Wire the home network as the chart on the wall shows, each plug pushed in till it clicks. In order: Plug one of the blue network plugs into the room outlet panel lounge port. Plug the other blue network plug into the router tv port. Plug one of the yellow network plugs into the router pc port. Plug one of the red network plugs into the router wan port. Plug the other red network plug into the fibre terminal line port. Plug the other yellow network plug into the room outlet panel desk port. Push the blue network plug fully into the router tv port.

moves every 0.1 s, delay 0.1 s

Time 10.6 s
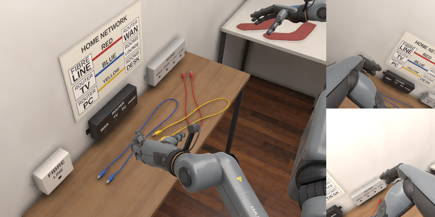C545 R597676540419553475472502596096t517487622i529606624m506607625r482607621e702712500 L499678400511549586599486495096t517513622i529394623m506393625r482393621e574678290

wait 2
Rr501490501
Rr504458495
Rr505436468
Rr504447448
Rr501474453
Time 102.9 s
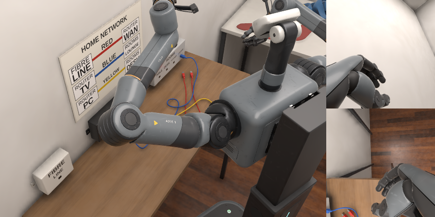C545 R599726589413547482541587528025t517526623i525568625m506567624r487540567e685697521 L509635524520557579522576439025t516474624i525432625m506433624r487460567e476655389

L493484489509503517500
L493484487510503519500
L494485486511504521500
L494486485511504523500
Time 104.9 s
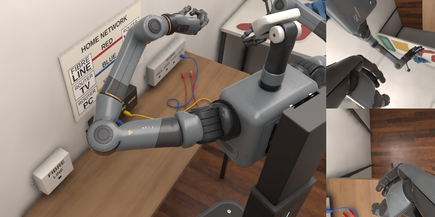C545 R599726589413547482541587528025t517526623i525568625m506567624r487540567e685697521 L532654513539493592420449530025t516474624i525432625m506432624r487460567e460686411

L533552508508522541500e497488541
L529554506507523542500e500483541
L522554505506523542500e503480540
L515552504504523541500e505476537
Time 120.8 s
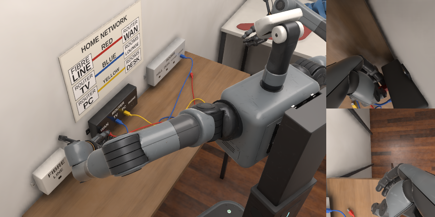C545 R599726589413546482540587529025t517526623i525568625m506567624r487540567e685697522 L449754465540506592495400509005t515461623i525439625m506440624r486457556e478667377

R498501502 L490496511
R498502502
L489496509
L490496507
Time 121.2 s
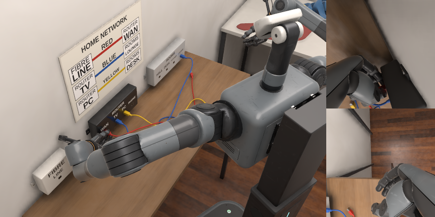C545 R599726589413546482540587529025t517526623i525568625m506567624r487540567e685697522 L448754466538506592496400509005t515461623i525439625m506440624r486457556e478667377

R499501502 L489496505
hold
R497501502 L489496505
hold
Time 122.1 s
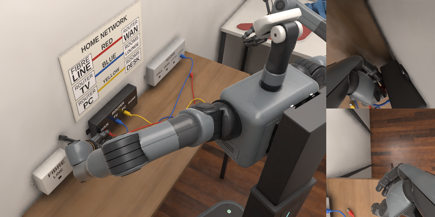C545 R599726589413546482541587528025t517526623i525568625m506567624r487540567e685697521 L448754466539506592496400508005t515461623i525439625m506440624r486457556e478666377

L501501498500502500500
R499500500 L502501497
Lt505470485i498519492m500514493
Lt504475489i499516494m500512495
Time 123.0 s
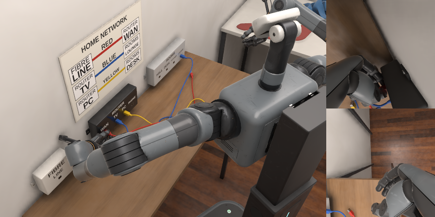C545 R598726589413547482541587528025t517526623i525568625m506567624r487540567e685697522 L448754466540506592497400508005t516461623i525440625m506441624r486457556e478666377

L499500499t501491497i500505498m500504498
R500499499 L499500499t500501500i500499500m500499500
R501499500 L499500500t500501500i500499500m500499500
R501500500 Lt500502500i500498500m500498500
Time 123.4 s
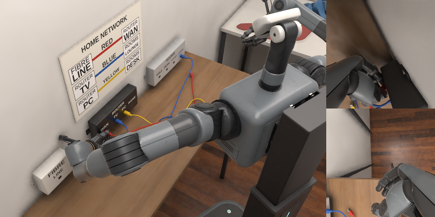C545 R598726589413547482541587528025t517526623i525568625m506567624r487540567e685697522 L448754466540506592497400508008t516463624i525438625m506439624r486457556e478666377

Lt500502500i500498500m500498500
Lt500507500i500495500m500494500r500501502
Lt501510500i501494500m500491500r500501505
Lt501508500i500496499m500493500r500502508
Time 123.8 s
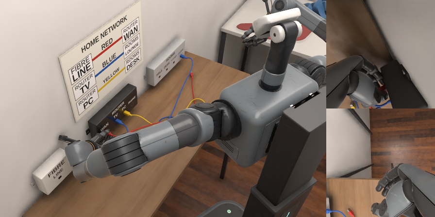C545 R599726589413546482541587528025t517526623i525568625m506567624r487540567e685697521 L448754466540506592497400508016t516467624i525435626m506435625r487458557e478666377

Lm500498500r500502506
Lm500502500r500501505
Lr500500503
L499500499
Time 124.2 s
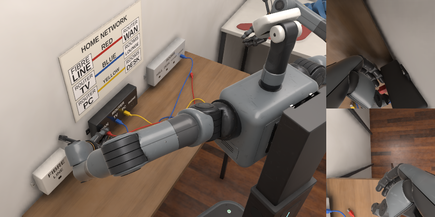C545 R599726589413546482541587528025t517526623i525568625m506567624r487540567e685697521 L448754466540506592497400508025t517474624i525432625m506432625r487460565e478666377

L499500495
L500500490i500501500r500500501
L502498485
L504496481
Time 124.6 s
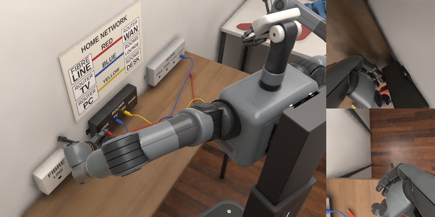C545 R599726589413547482541587528025t517526623i525568625m506567624r487540567e685697521 L448754463540506591497400508025t517474624i525432625m506432625r487460566e479666375

L508492479
L513487478
L517483478e526491481
L518482479
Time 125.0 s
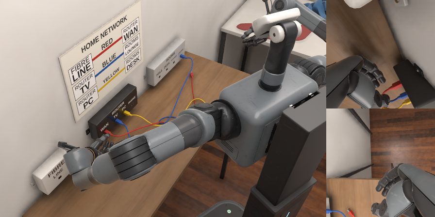C545 R599726589413547482541587528025t517526623i525568625m506567624r487540567e685697521 L452750454540507591496400509025t517474624i525433625m506432625r487460567e488662369

L514486485
L509490491
L504496496
L501499499
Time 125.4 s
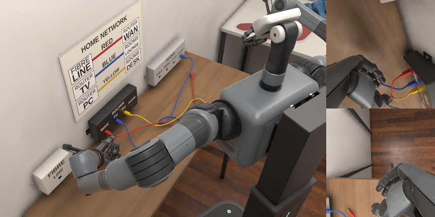C545 R599726589413546482541587528025t517526623i525568625m506567624r487540567e685697521 L458744448540506591496400508025t517474624i525433625m506432625r487460567e495659365

hold
hold
L508498504498505499500
L517497510496509498500
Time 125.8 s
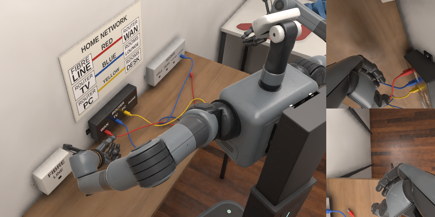C545 R599726589413547482541587528025t517526623i525568625m506567624r487540567e685697521 L458744448541506591496400509025t517474624i525433625m506432625r487460567e495659365

L525496517495512497500
L529495520494514497500
L529495522492516498500
L529497525492517499500
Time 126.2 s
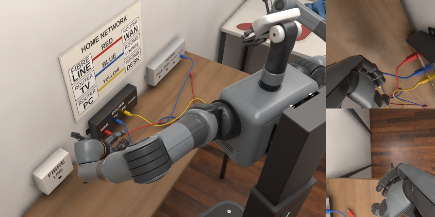C545 R599726589413547482541587528025t517526623i525568625m506567624r487540567e685697521 L470742455558512581495402518025t517474624i525433625m506432625r487460567e490659368

L528499527491516500500
L526500528491516501500
L524500529491516503500
L524500530491515504500
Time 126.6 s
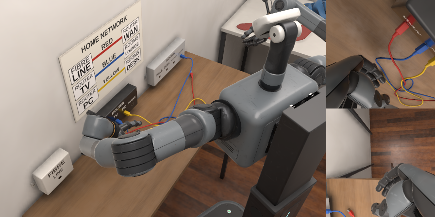C545 R599726589413547482541587528025t517526623i525568625m506567624r487540567e685697521 L482742466575522562502405532025t517474624i525433625m506432625r487460567e480662376

L523501531491515506500
L522501532491515507500
L521501534492513508500
L521501535492512510500
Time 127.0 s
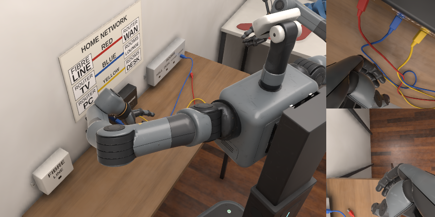C545 R599726589413547482541587528025t517526623i525568625m506567624r487540567e685697521 L492743479584536540518411542025t517474624i525433625m506432625r487460567e468670390

L521501536493512511500e478513550
L520501537493512512500e482509555
L520501538494511513500e488505560
L520500540495511514500
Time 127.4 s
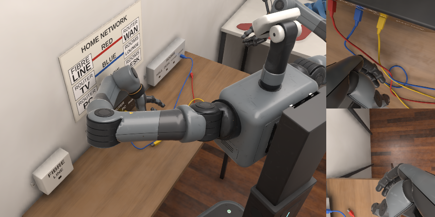C545 R599726589413547482541587528025t517526623i525568625m506567624r487540567e685697521 L501745494582554520541421546025t517474624i525433625m506432625r487460567e460674414

L520500541496510515500
L520500541498509516500
L521500540499508516500
L521500541500507517500
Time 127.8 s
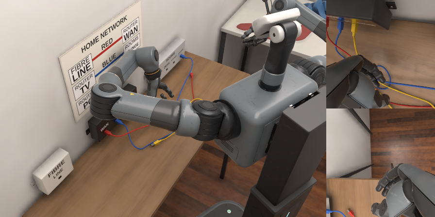C545 R599726589413547482541587528025t517526623i525568625m506567624r487540567e685697521 L509745511570572505564435542025t517474624i525433625m506432625r487460567e463674441

L522500541501507517500
L523500542502506517500
L524500541504506517500
L524500540505506517500e538488546
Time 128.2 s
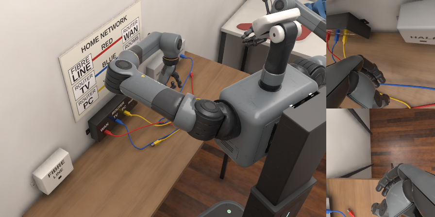C545 R599726589413547482541587528025t517526623i525568625m506567624r487540567e685697521 L517746529549587500582454534025t517474624i525433625m506432625r487460567e475671465

L525500539506505517500e541490542
L526501538507505516500e543495538
L527502537508504516500
L527503537510504516500
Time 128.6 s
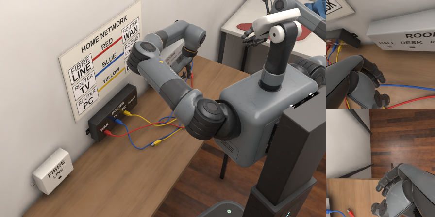C545 R599726589413547482541587528025t517526623i525568625m506567624r487540567e685697521 L527746546526596504594473523025t517474624i525433625m506432625r487460567e494669482

L527505535511505515500
L526507534511505514500
L523509530511504512500
L520509526510503510500
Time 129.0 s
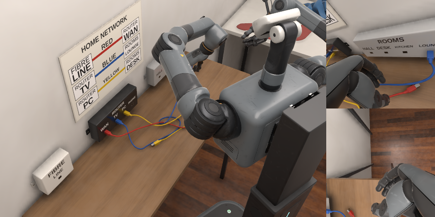C545 R599726589413547482541587528025t517526623i525568625m506567624r487540567e685697521 L538749562505598518599492514025t517474624i525433625m506432625r487460567e514671491

L514507519508502507500
L508505512506502505500
L503503505
L500501501
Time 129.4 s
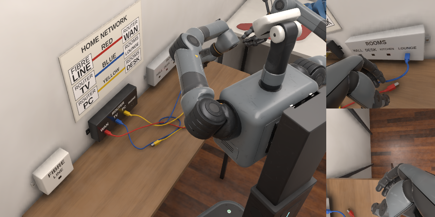C545 R599726589413547482541587528025t517526623i525568625m506567624r487540567e685697521 L544751570496596528599501510025t517474624i525433625m506432625r487460567e523673494

hold
hold
hold
hold
L496505501498500500500
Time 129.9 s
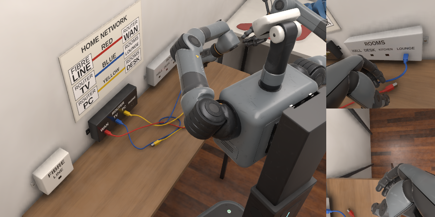C545 R599726589413547482541587528025t517526623i525568625m506567624r487540567e685697521 L543751570496596528599501510025t517474624i525433625m506432625r487460567e522673493

L491511503497500500500
L488517504496500499500
L486519505495500499500
L488518504496500500500
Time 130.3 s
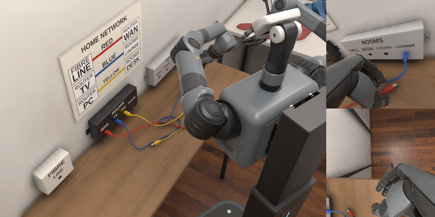C545 R599726589413547482541587528025t517526623i525568625m506567624r487540567e685697521 L540757571497597523599501510025t517474624i525433625m506432625r487460567e523679494

L492517503497500500500e500519501
L496514501e498517500
Re500501500 L498511500e499513500
L500508500i500499500e498510499
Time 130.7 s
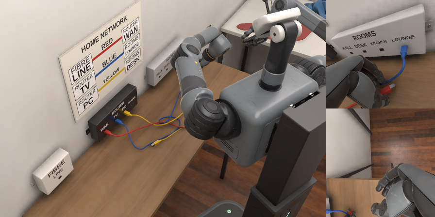C545 R599726589413547482541587528025t517526623i525568625m506567624r487540567e685697521 L536763572497598519599501510025t517474624i525433625m506432625r487460567e523685494

L500505500
hold
hold
Lt500497500i500501501m500502501
